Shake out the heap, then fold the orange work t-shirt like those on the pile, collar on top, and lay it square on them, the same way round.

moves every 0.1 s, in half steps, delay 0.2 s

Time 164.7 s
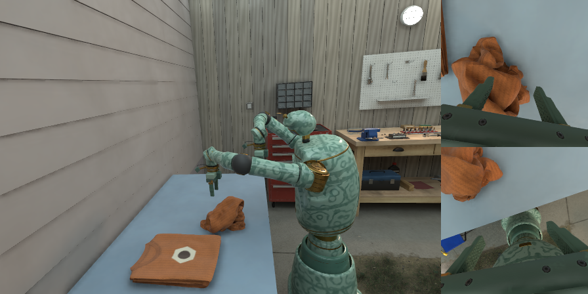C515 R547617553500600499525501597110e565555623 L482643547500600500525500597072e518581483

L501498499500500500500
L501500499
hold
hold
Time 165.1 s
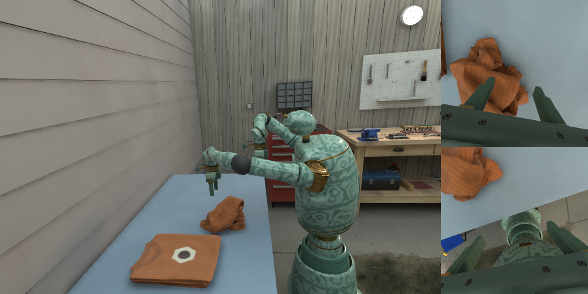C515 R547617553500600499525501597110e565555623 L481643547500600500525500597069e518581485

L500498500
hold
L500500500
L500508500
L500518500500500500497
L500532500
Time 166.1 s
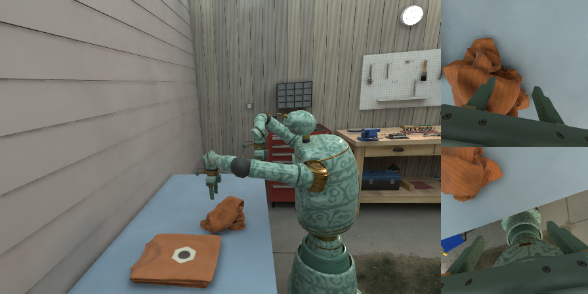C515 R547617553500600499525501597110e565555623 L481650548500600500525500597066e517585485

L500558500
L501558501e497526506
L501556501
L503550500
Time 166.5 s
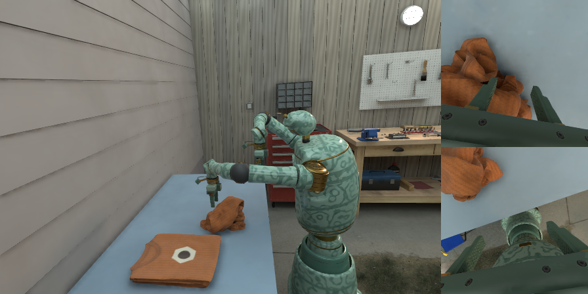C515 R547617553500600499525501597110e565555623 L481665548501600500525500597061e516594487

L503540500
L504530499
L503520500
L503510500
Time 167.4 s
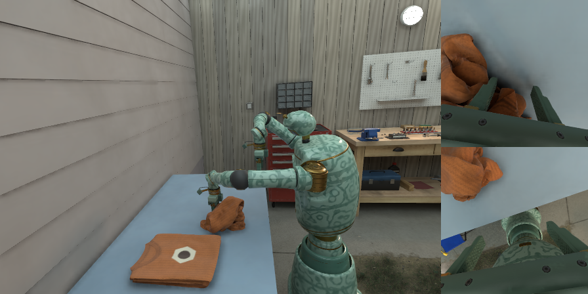C515 R547617553500600499525501597110e565555623 L482677548500600500525500597061e515600487

L503498500
hold
hold
L500498500501500501484
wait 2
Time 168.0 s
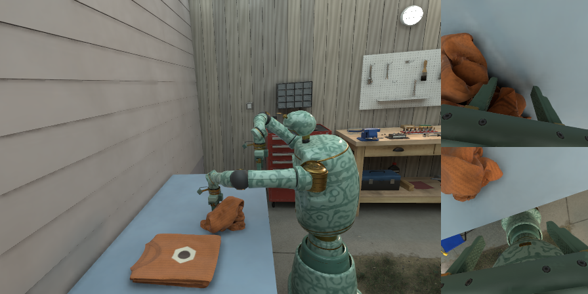C515 R547617553500600499525501597110e565555623 L482677548500600500525500597061e515600487

hold
L501500499500500500485
hold
hold
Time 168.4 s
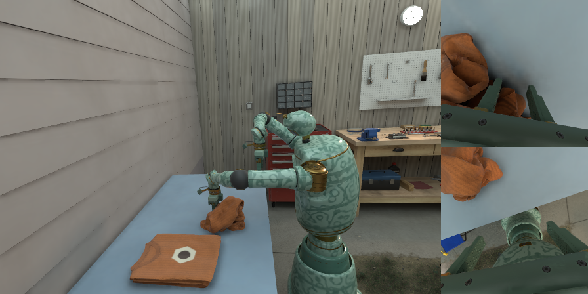C515 R547617553500600499525501597110e565555623 L482677548500600501525500597032e515600487

L500498500500500500485
hold
hold
L503498500499500501492
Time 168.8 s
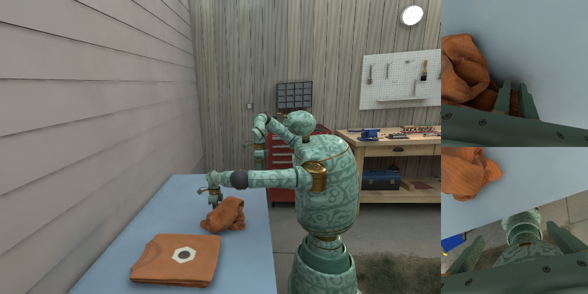C515 R547617553500600499525501597110e565555623 L482677548500600501525500597015e515600487

L503498500499500501492
L500500500500500500500
L500500500
hold
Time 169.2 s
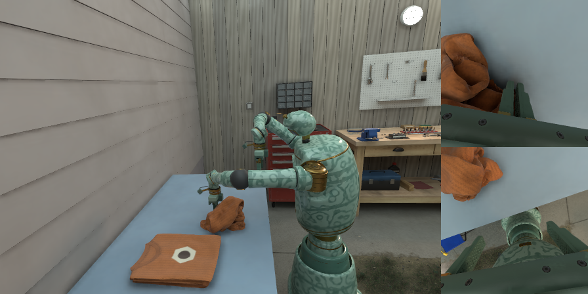C515 R547617553500600499525501597110e565555623 L482677548499600500525500597005e515600487

hold
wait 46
R504498510500496503500 L503488500
R505498523501494504500 L506474500
R506496536501490507500 L508460500
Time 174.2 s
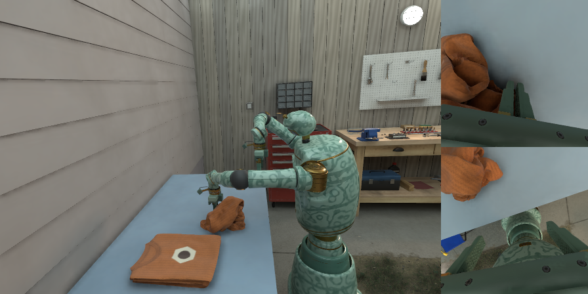C515 R547617554499600499523501597110e566555624 L482676548500600500525500597005e515599487

R507494548503486509500 L510448499
R508492558501482510500 L510436499
R508492564503480511500 L511428500499500499500
R508492564503480511500 L514426500
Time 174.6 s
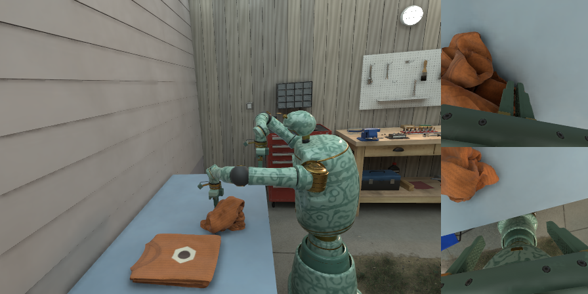C515 R548616564492600500513501599110e570556634 L483665548499600500525500597005e516593485

R508490564501480513500 L514426500500500500500
R508490561501480513500 L513426499501500504500
R508492558500480511500 L513426502503500509500
R507492557498480510500 L511426503504500513500
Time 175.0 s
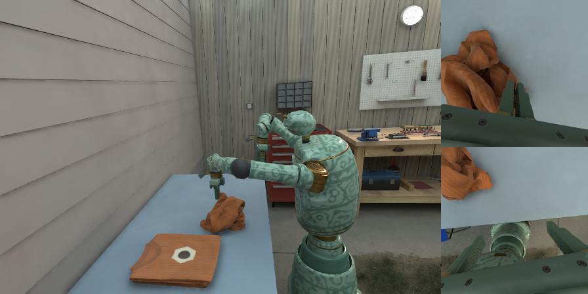C515 R549615577483599499500501600110e577559645 L486651548499600500525500597005e517585483

R507490557497480511500 L511426503504500516500e519446488
R508490555497482511500 L511426503504500516500
R508490553497482511500 L513424505504500516500
R507490551497480511500 L513426505504500516500
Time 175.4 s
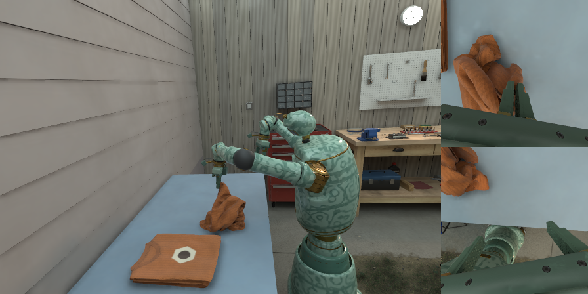C515 R550613590475597494484503599110e587567659 L488635549488599503525500597005e520575480

R506490553497480511500 L511426506505500517500
R506490553497480511500 L511426506505500517500
R509490550497480511500 L514426506504500516500
R507490548497480511500 L514426506504500516500
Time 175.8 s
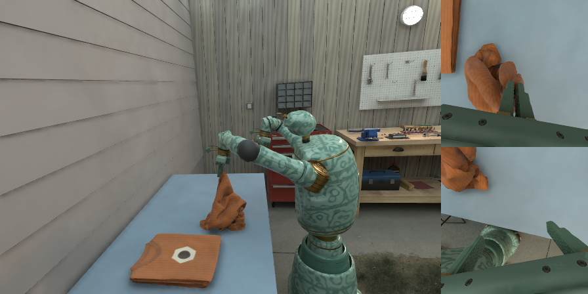C515 R552611602468594487469503595110e601577670 L490619550476597507525500597005e525565477

R507490548497480511500 L514426506502500517500
R506488547497480511500 L515424508504500518500
R506488547497482511500 L517426509505500517500
R506488541497484508500 L514434506505500514500
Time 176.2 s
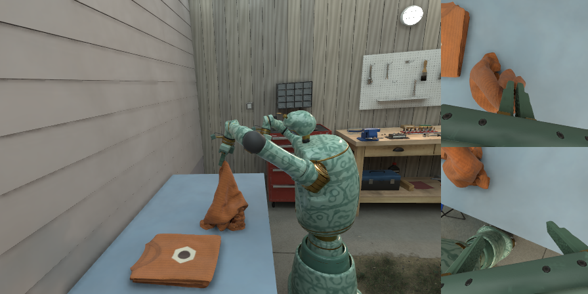C515 R553609613463590479455502589110e615586675 L493603551463593509525500597005e530556476

R505490534498484507500 L511444506503500511500
R502494523498488507500 L507456504501500510500
R502496517498492504500 L507468504501500507500
R503496509500496503500 L504484502
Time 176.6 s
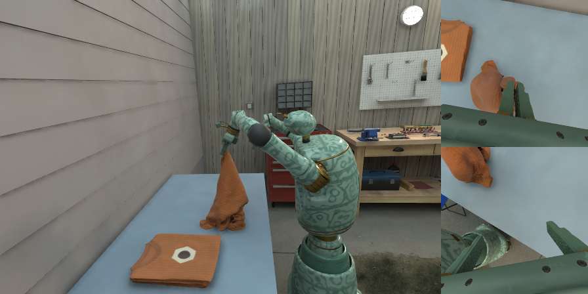C515 R554607622460587472444501583110e625592677 L496589553454588512525500597005e536549475

hold
hold
hold
L501498499
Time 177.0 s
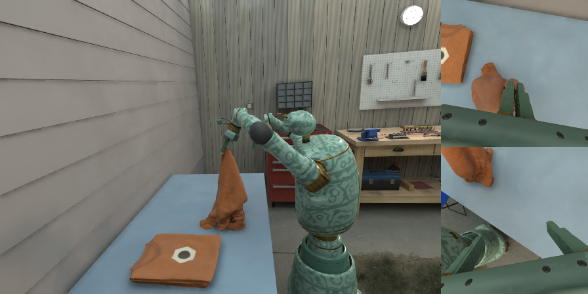C515 R554606623459586471441500581110e628593677 L496586553452587512525500597005e537547476

hold
R501498499
hold
hold
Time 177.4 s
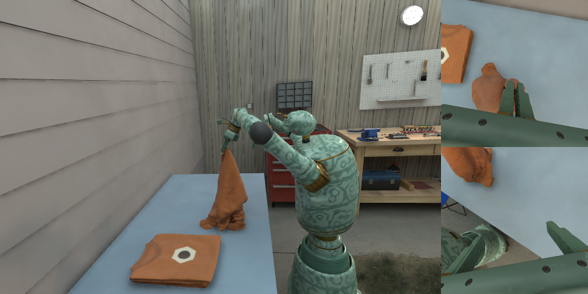C515 R554606623459586471441500581110e628593677 L496586553452587512525500597005e537547476

hold
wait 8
R501500499 L503494500
Re503496500 L503490500e503490500
L501486499e504488499
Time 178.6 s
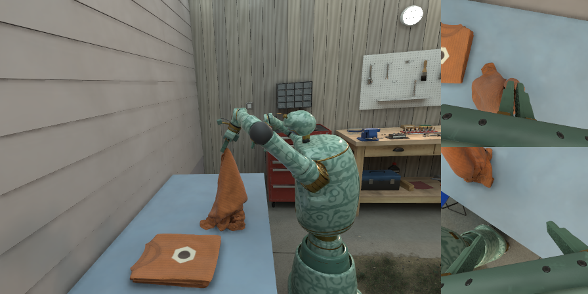C515 R554606623459586471441500581110e628593677 L496586553452587512525500597005e537547476

Re509488497 L501486499e504486499
R500502500 L501484499e504486502
Re511484497 L503478500501500501500e506482500
Re511482497 L503476500e506480500
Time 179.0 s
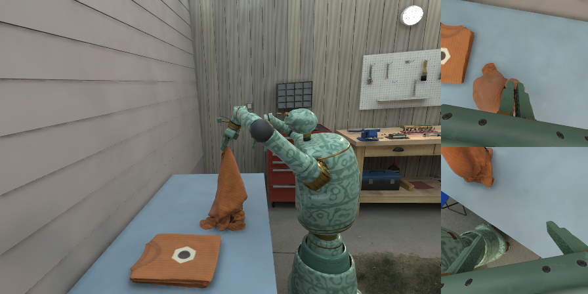C515 R554606623459587471441500581110e630591676 L496583553452587512525500597005e539544476

Re513480499 L501474499e507476502
Re514478498 L501472499e506476503
Re514476498 L501470499e506474503
Re514474498 L501466499e508470503
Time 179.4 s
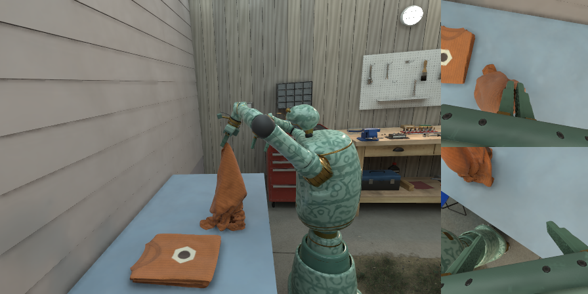C515 R554606623459587471442500581110e632588676 L497578553452587512525500597005e540540476

Re514474498 L503466500e508468503
Re514472498 L503464500e507466504
R501500499e514468498 L500460500e507464504
Re514466498 L501460499e507464504
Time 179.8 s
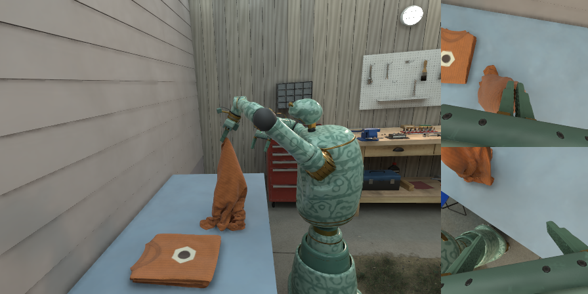C515 R554606623459587471441500581110e634583676 L497570553452587512525500597005e541534476

Re514466498 L501458499e508464503
Re511468497 L500456500e507464504
R503498500e511466497 L500456500e507462504
Re511464497 L501454499e508460503
